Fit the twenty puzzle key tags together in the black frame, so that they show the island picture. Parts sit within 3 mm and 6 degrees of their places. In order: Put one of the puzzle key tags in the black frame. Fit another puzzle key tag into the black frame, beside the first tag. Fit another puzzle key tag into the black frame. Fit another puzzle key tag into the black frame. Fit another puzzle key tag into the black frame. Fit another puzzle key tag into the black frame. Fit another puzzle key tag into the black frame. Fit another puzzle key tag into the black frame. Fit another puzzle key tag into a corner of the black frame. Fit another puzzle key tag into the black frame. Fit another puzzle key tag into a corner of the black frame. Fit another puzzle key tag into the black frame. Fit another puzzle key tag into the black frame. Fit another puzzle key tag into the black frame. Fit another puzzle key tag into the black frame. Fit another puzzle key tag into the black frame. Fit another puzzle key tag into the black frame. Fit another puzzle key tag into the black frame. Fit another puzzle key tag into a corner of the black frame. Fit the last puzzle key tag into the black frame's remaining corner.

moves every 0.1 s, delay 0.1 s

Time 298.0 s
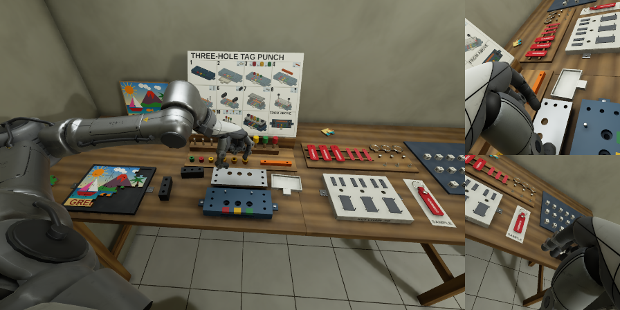C542 R645583271500600500534500594104t509490633i525612635m507613635r489613631e633515163 L507603356513598482420500441031t514482623i516417624m507453580r489457571e390570334 E528542

L553490499500489499500
L553489499500490499500
L553489498499490499500
L551490498499490498500
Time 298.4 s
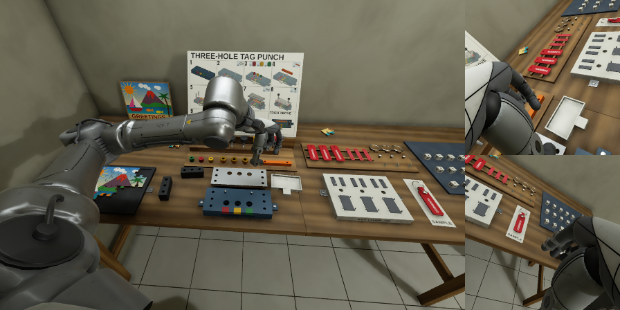C542 R645583271500600500534500594104t509490633i525612635m507613635r489613631e633515162 L527599356516597483428499430031t514482623i516417624m507453580r489457571e415579347 E528542

L548490499500490498500
L539491499500492499500
L527494499500495499500
L513497499500497499500
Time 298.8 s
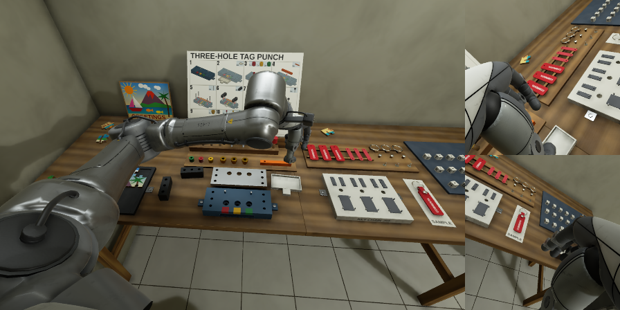C542 R645583271500600500534500594104t509490633i525612635m507613635r489613631e633515162 L549595355519597484439499421031t514482623i516417624m507453580r489457571e439581354 E528542

hold
hold
hold
hold
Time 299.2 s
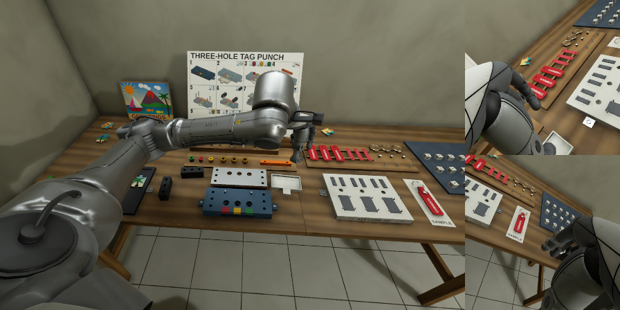C542 R645583271500600500534500594104t509490633i525612635m507613635r489613631e633515162 L551595355520597484441499420031t514482623i516417624m507453580r489457571e444581354 E528542

hold
hold
L498499500
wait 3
B501500503
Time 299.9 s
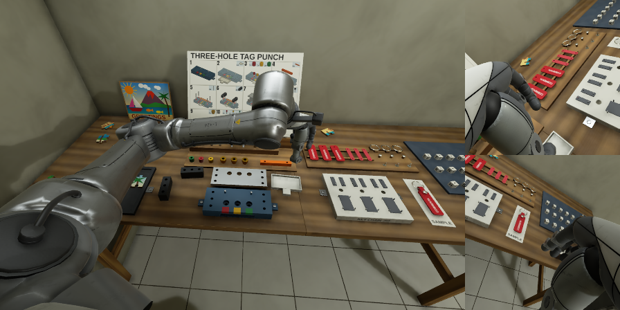C542 R645583271500600500534500594104t509490633i525612635m507613635r489613631e633515162 L551595355520597484441500420031t514482623i516417624m507453580r489457571e443581354 E528542

B503502512
B507504525
B511506538
B515508550
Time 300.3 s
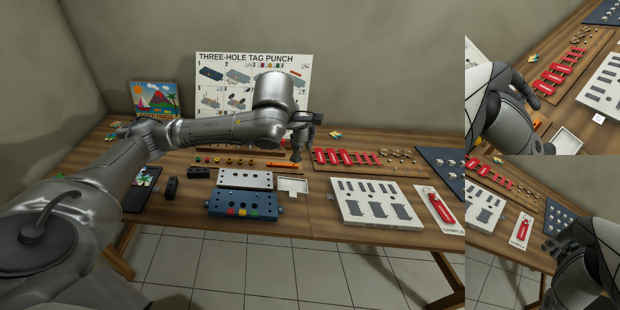C542 R645583271500600500534500594104t509490633i525612635m507613635r489613631e632515161 L551594356520597485441500420031t514482623i516417624m507453580r489457571e445581355 E528542

B517510561
B519511569
B521512574
B522513577
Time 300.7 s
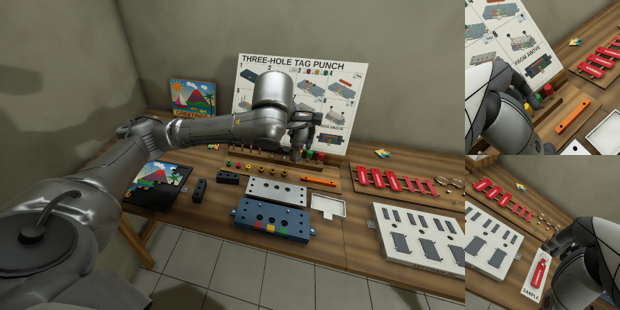C542 R645583271500600500534500594104t509490633i525612635m507613635r489613631e631515158 L551595355520597484441499420031t514482623i516417624m507453580r489457571e446581354 E528542

B522514579
B521513577
B520512572
B518511565
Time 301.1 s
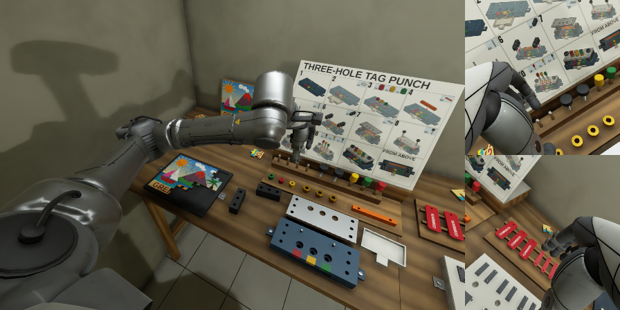C542 R645583271500600500534500594104t509490633i525612635m507613635r489613631e633515162 L551595355520597484441499420031t514482623i516417624m507453580r489457571e443581354 E528542

B516509557
B513507547
L499499499 B510505534
B506503520
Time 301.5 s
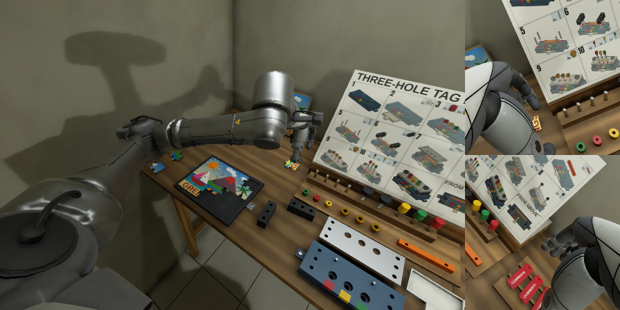C542 R645583271500600500534500594104t509490633i525612635m507613635r489613631e632515159 L551595355521597484441499420031t514482623i516417624m507453580r489457571e445581353 E528542

hold
hold
hold
hold
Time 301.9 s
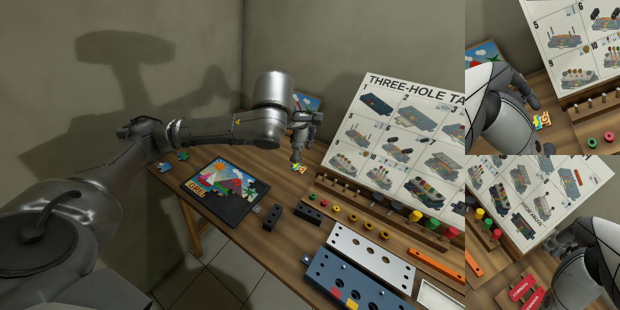C542 R645583271500600500534500594104t509490633i525612635m507613635r489613631e633515162 L551594355521597484441500420031t514482623i516417624m507453580r489457571e443581354 E528542

hold
hold
hold
hold
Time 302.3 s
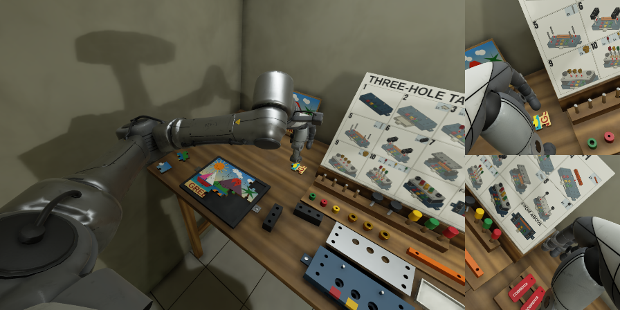C542 R645583271500600500534500594104t509490633i525612635m507613635r489613631e633515162 L551595355520597484441499420031t514482623i516417624m507453580r489457571e443581354 E528542

L492504514500496500500
L485509530500491500500
L480512542500487500500
L478513546500485499500
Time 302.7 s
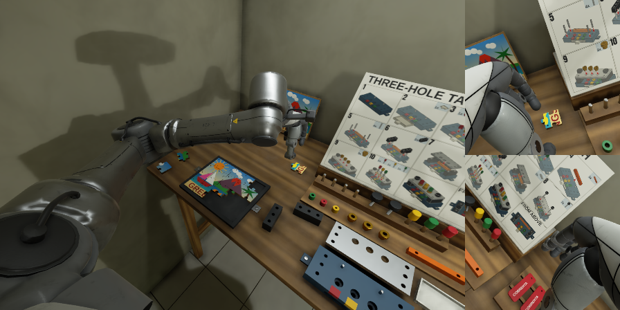C542 R645583271500600500534500594104t509490633i525612635m507613635r489613631e633515162 L547597364521597486447499415031t514482623i516417624m507453580r489457571e440582354 E528542

L477515548501485500500
L476515548501485500500
L476515549501485500500
L477515549501484500500
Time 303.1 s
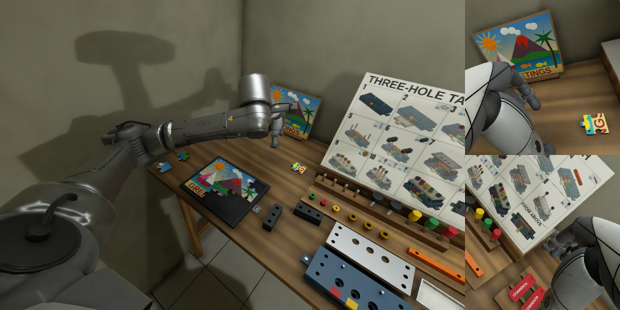C542 R645583271500600500534500594104t509490633i525612635m507613635r489613631e633515162 L538604384524597491467499406031t514482623i516417624m507453580r489457571e434584352 E528542

L477514549501484500500e497501499
L477514549501485500500e499500500
L477514549501485500500e502501500
L477515549501484500500e506503500
